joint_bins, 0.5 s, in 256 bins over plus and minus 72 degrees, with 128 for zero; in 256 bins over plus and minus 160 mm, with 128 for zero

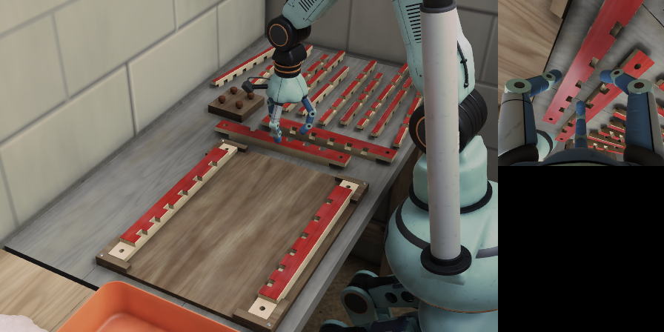R joints 8 5 127 3 37 79, 335 -45 52, -1 0 -100, 3 -100 0, 65, tips 0 -41 146, 35 21 146, -35 20 146. Torso joints 166. Base. Camera -245 1161 889, 40 -71 -58, -87 -49 0

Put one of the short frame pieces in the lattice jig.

128 130 128 128 125 128 118 128 128 128 128 128 128 128 128 128 128 128 128 128
